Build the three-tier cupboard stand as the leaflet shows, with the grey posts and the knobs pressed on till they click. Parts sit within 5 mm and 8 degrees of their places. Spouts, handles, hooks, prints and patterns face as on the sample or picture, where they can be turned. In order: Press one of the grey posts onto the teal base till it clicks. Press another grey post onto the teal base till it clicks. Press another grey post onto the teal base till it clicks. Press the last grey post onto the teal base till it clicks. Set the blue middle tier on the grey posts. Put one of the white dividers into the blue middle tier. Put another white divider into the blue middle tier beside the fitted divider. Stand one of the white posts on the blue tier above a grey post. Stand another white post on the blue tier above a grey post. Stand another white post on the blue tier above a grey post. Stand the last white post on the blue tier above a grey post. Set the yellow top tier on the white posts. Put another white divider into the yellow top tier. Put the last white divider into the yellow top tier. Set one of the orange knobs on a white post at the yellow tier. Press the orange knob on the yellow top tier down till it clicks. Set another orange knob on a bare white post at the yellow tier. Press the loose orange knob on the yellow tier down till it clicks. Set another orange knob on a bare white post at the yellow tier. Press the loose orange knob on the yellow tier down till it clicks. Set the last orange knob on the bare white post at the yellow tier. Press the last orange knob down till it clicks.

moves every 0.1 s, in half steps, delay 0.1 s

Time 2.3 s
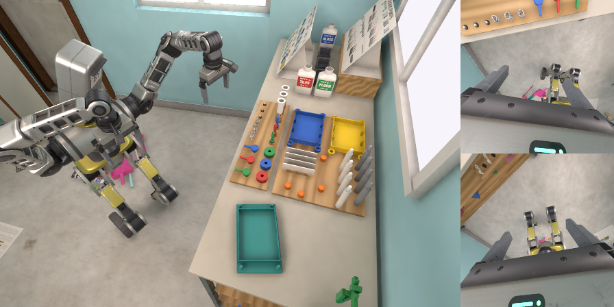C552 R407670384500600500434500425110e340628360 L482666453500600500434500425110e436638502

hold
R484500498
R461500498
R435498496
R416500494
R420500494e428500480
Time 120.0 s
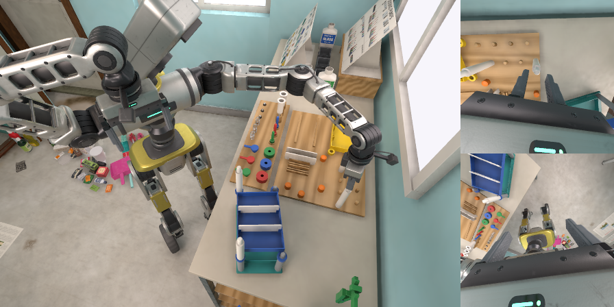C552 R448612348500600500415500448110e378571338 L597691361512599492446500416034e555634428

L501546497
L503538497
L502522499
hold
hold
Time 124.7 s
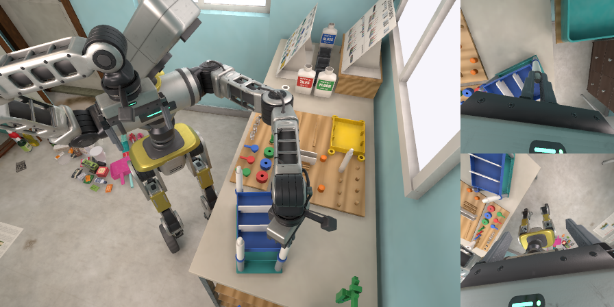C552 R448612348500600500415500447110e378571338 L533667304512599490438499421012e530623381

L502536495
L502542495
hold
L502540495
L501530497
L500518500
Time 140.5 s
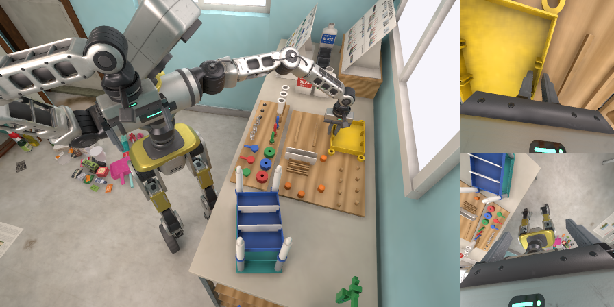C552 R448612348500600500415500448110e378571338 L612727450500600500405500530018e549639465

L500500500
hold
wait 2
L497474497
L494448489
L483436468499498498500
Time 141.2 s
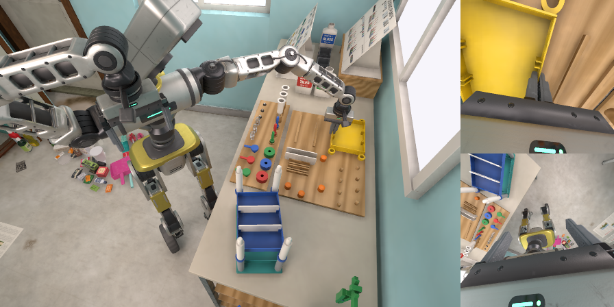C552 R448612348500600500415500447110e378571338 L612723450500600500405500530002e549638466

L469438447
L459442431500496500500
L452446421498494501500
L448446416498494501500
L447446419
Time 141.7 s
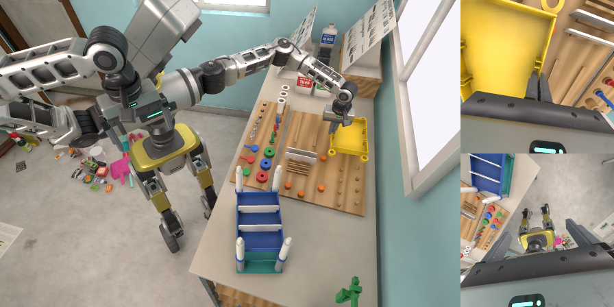C552 R448612348500600500415500448110e378571338 L600706432501600500403500526002e545635475

L445446420500496500500
L443448420500494500500
L443446420
L441446421498496501500
L440448423498494501500
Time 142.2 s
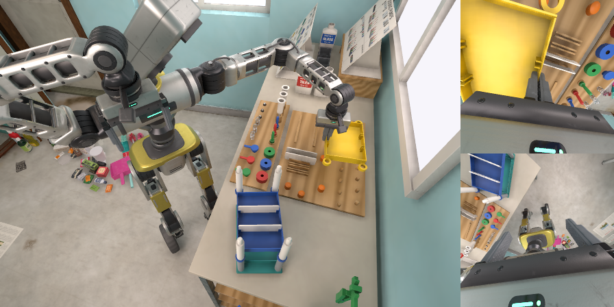C552 R448612348500600500415500447110e378571338 L585692410501600500402501522002e547634471

L440448425500494500500
L438446424501496502500
Re498500501 L436446425501496502500e520484453
L437446427498494501500
L435444429
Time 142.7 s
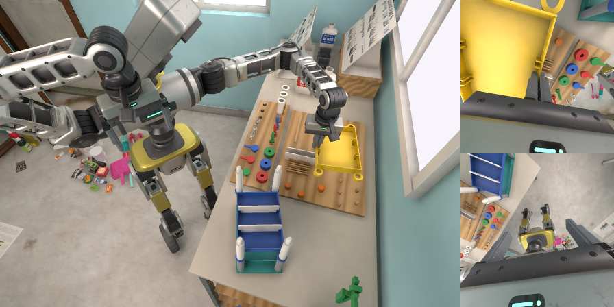C552 R448612348500600500415500447110e378571338 L570679392500600500402500518002e551632463

L434446430500496500500
L434446430500494500500
L432446430500494500500
L430446433500496500500
L431448435500496500500e501466430
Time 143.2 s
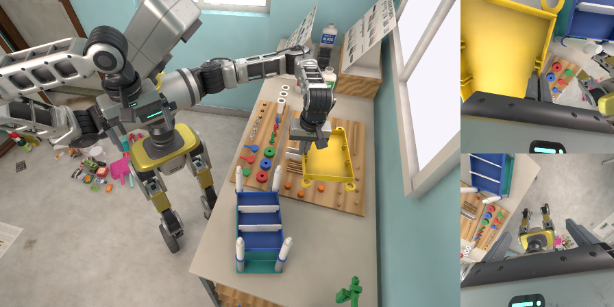C552 R448612348500600500415500447110e378571338 L550663372500600500401500512002e555625442

L432452437498494501500
L430460437
L428470438500496500500
L425474435500494500500
L418474435499494498500e475468420
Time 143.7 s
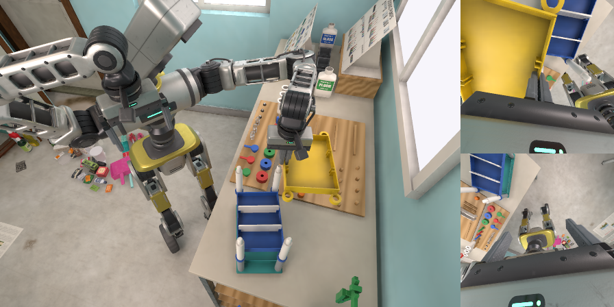C552 R448612348500600500415500447110e378571338 L533654357500600501400500508002e553619426

L414474434499496498500e468466420
L415474436498496501500e462468420
L418478439498494501500
L424488446500494500500
L431508454500496500500
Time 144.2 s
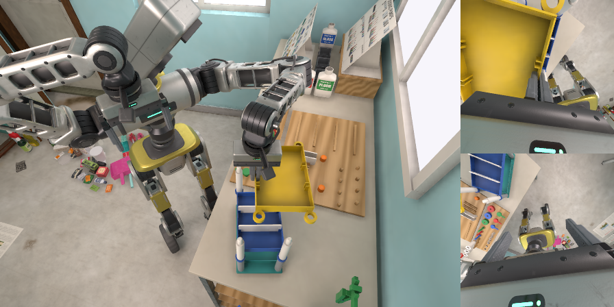C552 R448612348500600500415500448110e378571338 L511648340500600500400500503002e544611404

L442532461
L464546474498498501500
L483544487
L494526496
L497508499
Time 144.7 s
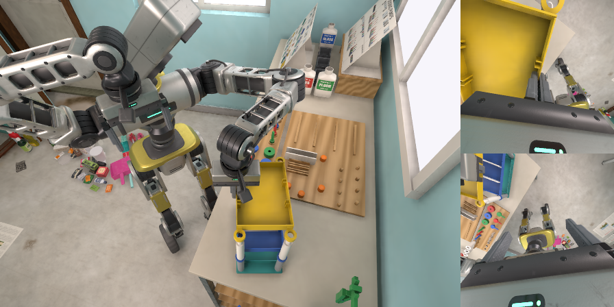C552 R448612348500600500415500447110e378571338 L500657332499600500400499501002e538614393

hold
L501500502501500497500
hold
hold
L503510501
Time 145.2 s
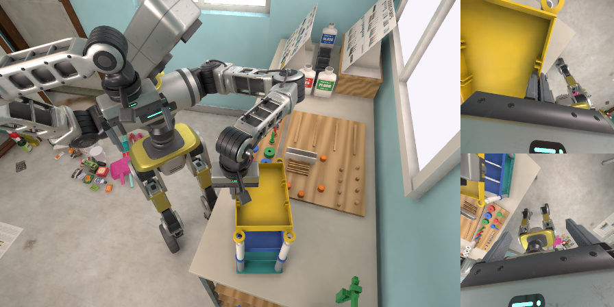C552 R448612348500600500415500447110e378571338 L500657333500600500400500501002e538614393

L504520501501500497500
L504528501
L502528499
L500530500e503506501
L500528500
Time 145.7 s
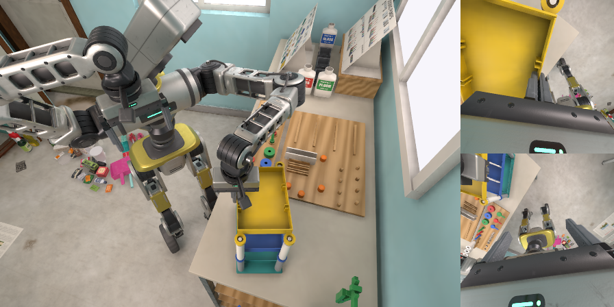C552 R448612348500600500415500448110e378571338 L501663332501600501400501501002e539616392

L500516500
L500506500
L500502500502500499500
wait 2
L501504502502500499512
hold
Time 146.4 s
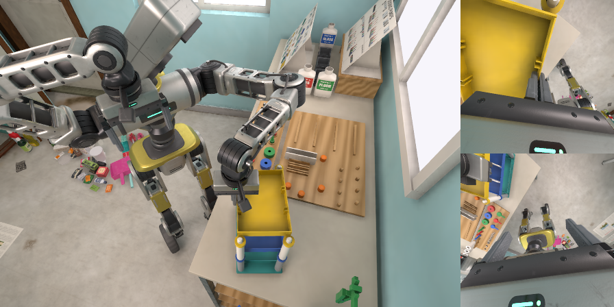C552 R448612348500600500415500447110e378571338 L501666332501600500400501501005e539617393

hold
hold
L500494500
L500470500
L501442502
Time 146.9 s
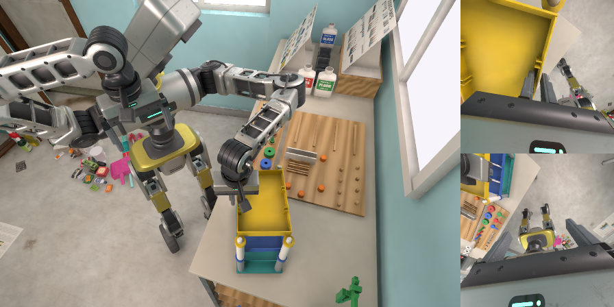C552 R448612348500600500415500447110e378571338 L501666333501600501400501501014e539617392

L508428510498496501500
L519430523498490501500
L533450541498482501500
L545474556497476499500e534488562
L555498568496472499500e543500582
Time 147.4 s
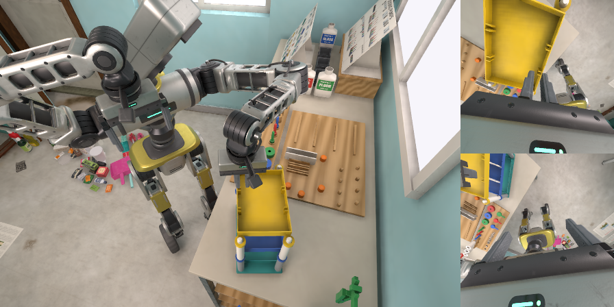C552 R448612348500600500415500447110e378571338 L506650339501600500400501491014e541611398

L562516576496468499500
L567526583495466498500
L567528585495466498500
L567528585495466498500
L567530583495466498500
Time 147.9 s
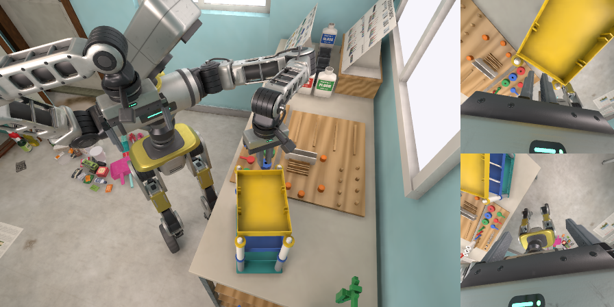C552 R448612348500600500415500447110e378571338 L523655360503600495407501462014e552615423

L563536578497468497500
L559542573497470499500
L554552566497472497500
L551564563497474497500
L551572563497474497500
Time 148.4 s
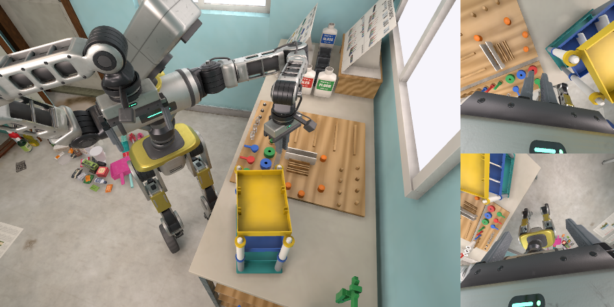C552 R448612348500600500415500447110e378571338 L540668382508599492423501436014e553628455

L552574565497474497500
L552574565497474497500
L554574564499474496500
L554574566499474496500
L554576566499474496500
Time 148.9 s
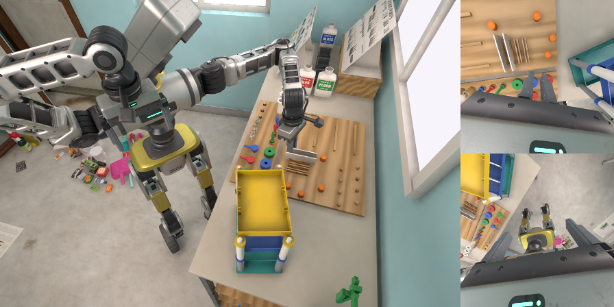C552 R448612348500600500415500448110e378571338 L554688399512599492441501419014e544635475

Re499500498 L553576567496472495500e463514553
L553574567496472495500
L552572565496474495500
L551572563499476496500
L541558551499480496500
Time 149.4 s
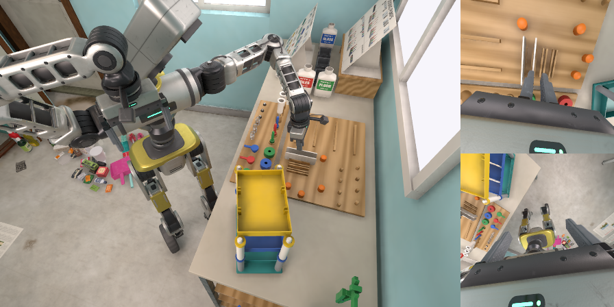C552 R448612348500600500415500448110e378571338 L567707415518598493461500408014e537636485

L529540536499484498500
L515520520
hold
L500500500501500497500
hold
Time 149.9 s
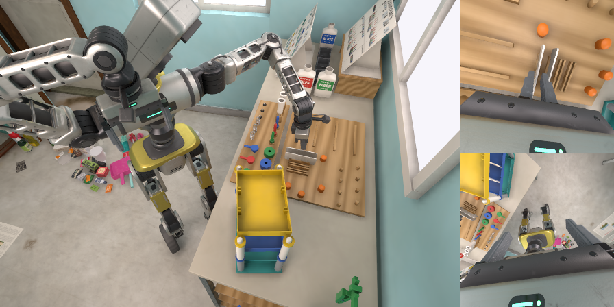C552 R448612348500600500415500448110e378571338 L572714422519598494469500405014e535636487

L499500498500500500500
hold
hold
L499522498
L499546498499500503500
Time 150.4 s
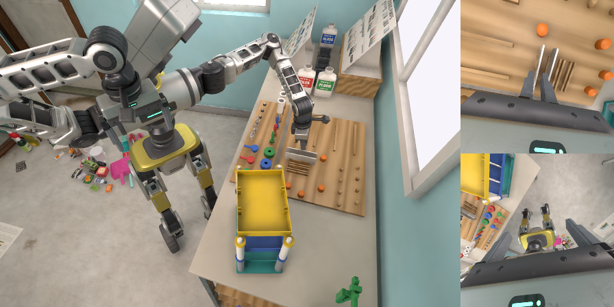C552 R448612348500600500415500447110e378571338 L572714421520598494469500405014e535636487

L499552498
L499544498
L498526501
hold
L500500500
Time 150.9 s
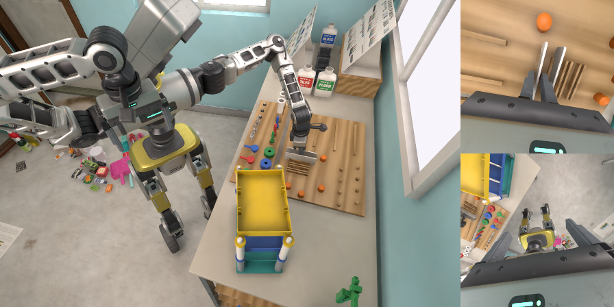C552 R448612348500600500415500447110e378571338 L572725421519598494469500405014e539636483

L500500500500502500486
hold
L500500500500500500500
hold
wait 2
L499472498e487506513
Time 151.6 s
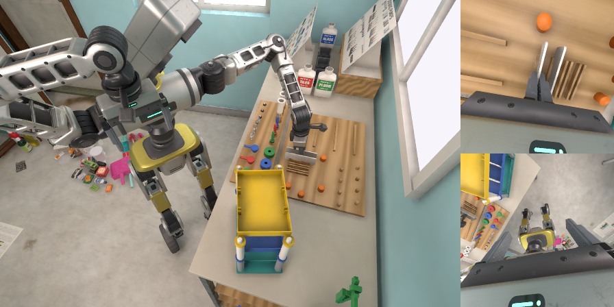C552 R448612348500600500415500447110e378571338 L572725421519598494469500405003e539636483

L499442496
L494424489
L488422477500498500500
L477422457500496500500
L467424442500494500500
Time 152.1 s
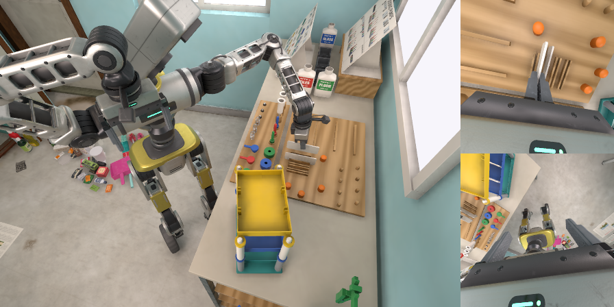C552 R448612348500600500415500448110e378571338 L570709418519598494470500405003e536636486

L462424433502494499500
L461424431500494500500
L463424430500494500500
L464424432501494502500
L464424432501494502500
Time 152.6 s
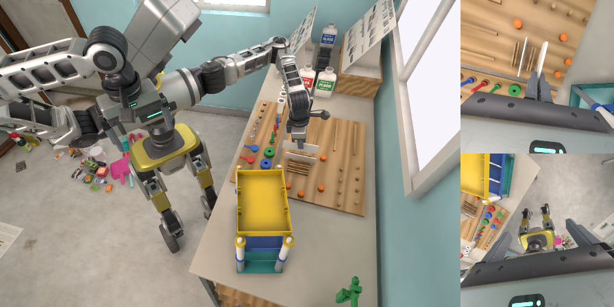C552 R448612348500600500415500448110e378571338 L561690402520598495475500403003e544635476

L464424432500494500500
L462424433500494500500
L462424433500494500500e524460418
L464424432500494500500
L464424432500494500500
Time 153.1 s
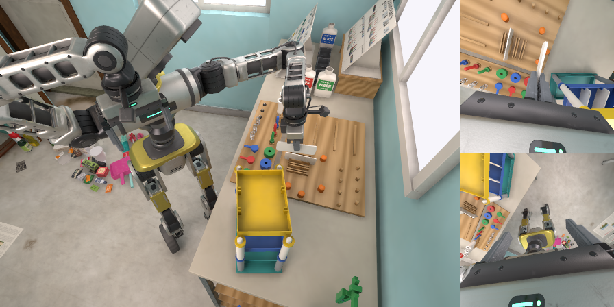C552 R448612348500600500415500448110e378571338 L551669383519598496480500402003e553628456

L463430435500494500500
L465438436500494500500
L461452429498494501500
L456466420498492501500e485460412
L451472413500492500500e473446410
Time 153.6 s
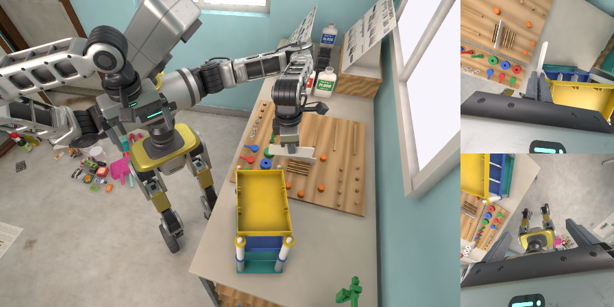C552 R448612348500600500415500447110e378571338 L541652365519598498486500401003e553617433

L450472409499492498500e466450406
L449472408499492498500e459462406
L450476409498492501500e450462411
L454478414498492501500e445460421
L456486420498494501500e446474428
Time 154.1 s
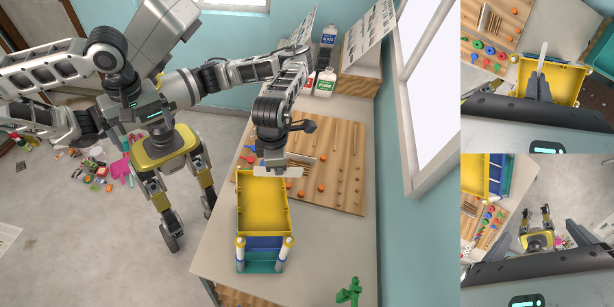C552 R448612348500600500415500448110e378571338 L527644339520598500495501400003e540602403

L461510431500494500500
L467534442
L481544462498498501500
L492544482497498499500
L496528495
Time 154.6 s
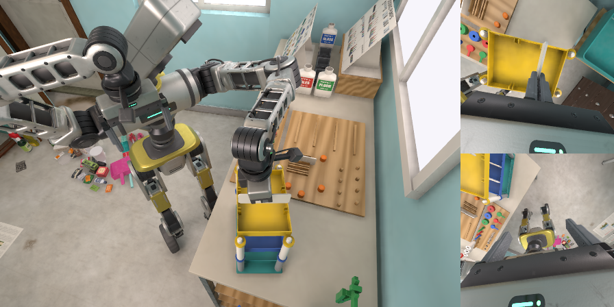C552 R448612348500600500415500447110e378571338 L518650324520598500499500400003e533605391

L497510499500500500500
hold
L500500500
L500502500
L503510501
L503520503
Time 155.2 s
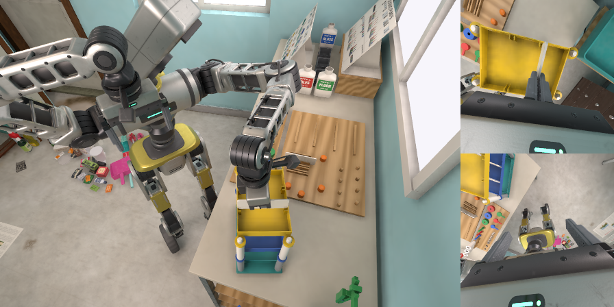C552 R448612348500600500415500447110e378571338 L518652324520598500499500400003e533606391

L503526503
L501528502
L500528500
L500528500
L500518500
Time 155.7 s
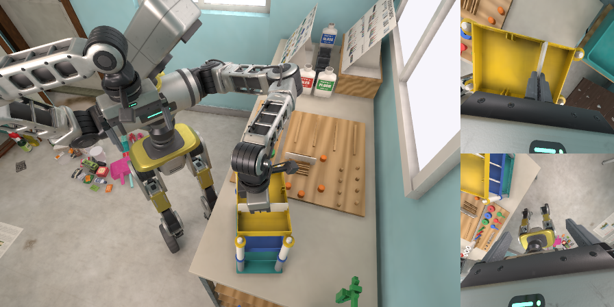C552 R448612348500600500415500447110e378571338 L518659324520598500499500400003e535609391

hold
hold
L500500500500500500511
hold
hold
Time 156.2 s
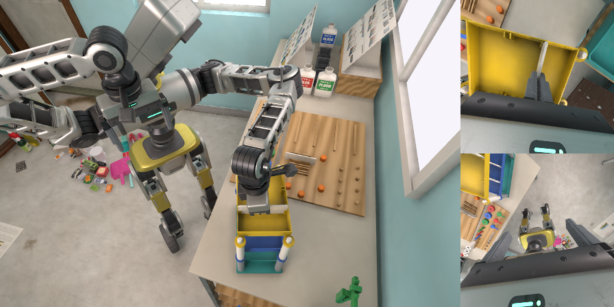C552 R448612348500600500415500448110e378571338 L518661324520598500499500400014e535610391

L500500500
L500484500
L500458500e489474499
L504434505
L510428518501502502500
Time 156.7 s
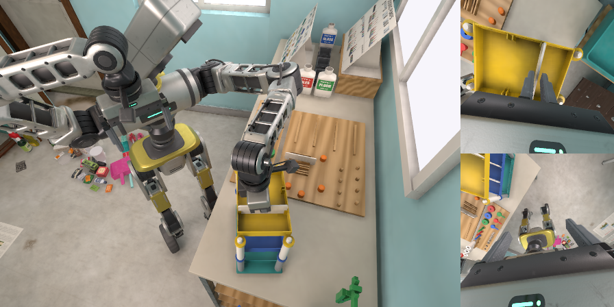C552 R448612348500600500415500447110e378571338 L519655324520598500499500400014e534607391

L520438533501504502500
L530458551501506504500
L538486567499506504500
L543514576499506504500
L547532581502508506500e550522584
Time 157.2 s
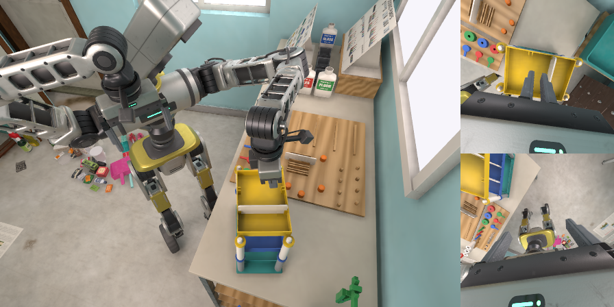C552 R448612348500600500415500448110e378571338 L526644337517599499495500400014e540603402

L548538585502508506500e546528590
L550538589502508506500e540532596
L550540589502508506500
L549540587502508506500
L546540584502508506500
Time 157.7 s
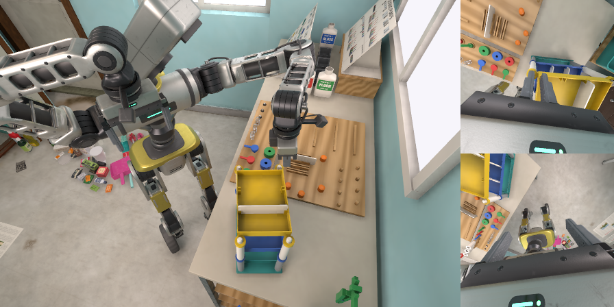C552 R448612348500600500415500447110e378571338 L539655360512599498487500401014e551611426

L541546577502508506500
L539558569501506504500
L537570564501506504500
L534578562501506504500
L534582562501506504500
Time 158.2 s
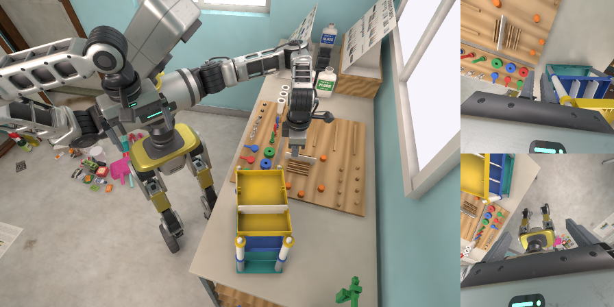C552 R448612348500600500415500448110e378571338 L550672381507600499480500402014e553626453

L535582564501506504500
L537580564501506504500
L536582562501506504500
L534582562501506504500
L535582564501506504500
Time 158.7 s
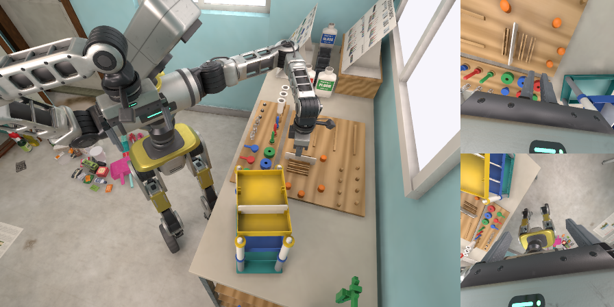C552 R448612348500600500415500448110e378571338 L560694398503600499475500403014e548634469

L537580564501506504500
L536580562501506504500
L530570555501504502500
L523554543501504502500
L514532527
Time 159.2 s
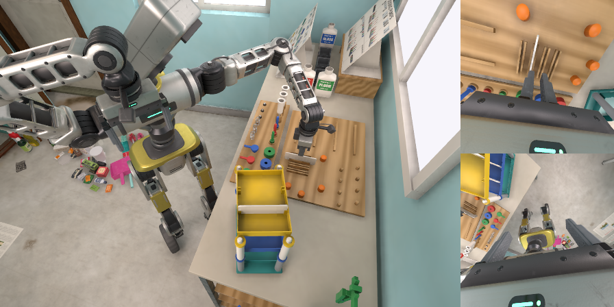C552 R448612348500600500415500447110e378571338 L568712412500600500470500405014e544636476

L506514511
hold
hold
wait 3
L499500498
hold
